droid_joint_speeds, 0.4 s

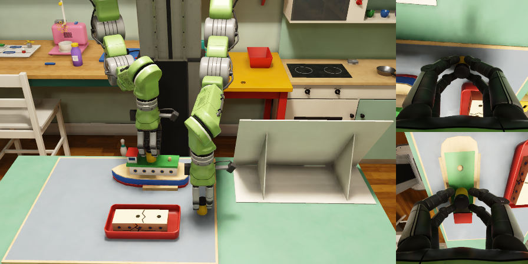R joints -25 -8 46 77 114 155 143, 447 -25 904, 0 0 -100, 100 -6 0, 25, tips 19 -22 146, 18 20 146, -18 20 146, -18 -20 146. L joints -7 20 31 43 142 114 -29, 596 136 824, 0 0 -100, 100 3 0, 7, tips 19 11 147, 18 -12 147, -18 -13 147, -18 13 147. Torso joints 745. Base. Camera 1451 143 1585, -85 -2 -52, -2 100 0

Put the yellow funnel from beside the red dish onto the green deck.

[0.00, 0.00, 0.00, 0.00, 0.00, 0.00, 0.00, 0.79, -0.001, 0.005, 0.001, 0.000, -0.007, 0.002, 0.000, -0.007, 0.001, 0.000, 0.009, 0.001, 0.00, 0.00, 0.00, 0.00, 0.00, 0.00, 0.00, 1.00, -0.002, -0.018, -0.010, 0.000, 0.028, -0.013, 0.000, 0.027, -0.013, 0.000, -0.026, -0.012, 0.000, 0.000, 0.000, 0.000]
